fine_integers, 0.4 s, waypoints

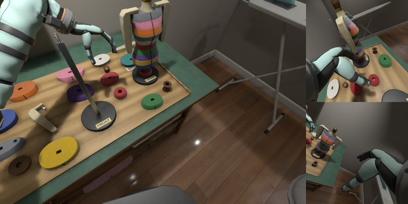R 421 -367 463, 17 2 -98, 98 9 17, 81, tips 13 -10 103, 18 89 104, 3 89 105. L 603 25 202, -35 -23 -91, -56 83 0, 72, tips 13 3 104, 18 -81 105, 4 -82 105. Base. Head -14 43. Camera 189 -22 508, 54 -18 -83, -24 -97 6
42060,-36686,46322,20384,22251,1948,8060,1265,-1028,10332,1784,8898,10428,339,8947,10526,60324,2495,20234,7921,-26002,1742,7222,1280,315,10446,1774,-8149,10518,353,-8187,10547,0,0,0,-2509,7487

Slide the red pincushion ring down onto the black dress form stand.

42044,-36672,46339,20386,22259,1946,8060,1263,-1024,10334,1785,8896,10429,337,8944,10527,58503,-204,6674,5006,-25752,1347,7239,1292,294,10509,1766,-8204,10528,355,-8207,10546,0,-2,-1,-2509,7487
